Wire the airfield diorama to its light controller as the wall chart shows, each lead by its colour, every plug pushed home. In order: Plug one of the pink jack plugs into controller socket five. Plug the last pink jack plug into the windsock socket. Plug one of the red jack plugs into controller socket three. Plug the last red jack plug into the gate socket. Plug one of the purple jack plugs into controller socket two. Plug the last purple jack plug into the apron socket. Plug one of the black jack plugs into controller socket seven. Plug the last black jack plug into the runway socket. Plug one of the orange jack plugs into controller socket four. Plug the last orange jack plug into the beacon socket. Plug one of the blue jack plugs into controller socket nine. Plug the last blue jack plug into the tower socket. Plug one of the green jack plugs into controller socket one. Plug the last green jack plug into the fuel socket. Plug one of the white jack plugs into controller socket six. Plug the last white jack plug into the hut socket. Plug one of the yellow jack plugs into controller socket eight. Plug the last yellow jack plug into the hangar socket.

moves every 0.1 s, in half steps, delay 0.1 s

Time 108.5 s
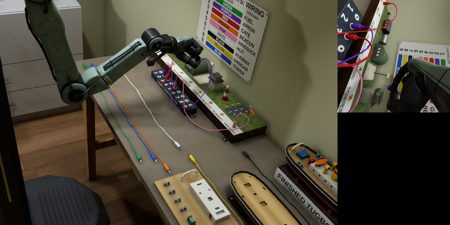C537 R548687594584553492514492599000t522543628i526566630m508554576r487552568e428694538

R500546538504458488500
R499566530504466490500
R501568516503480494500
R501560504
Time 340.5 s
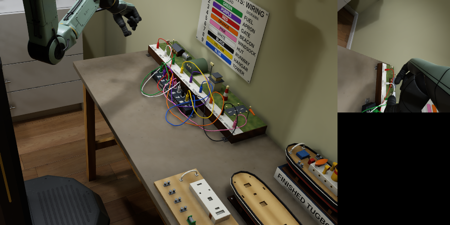C537 R475679632555582485526500597020t522529629i523584631m508552589r487548580e410652532

done
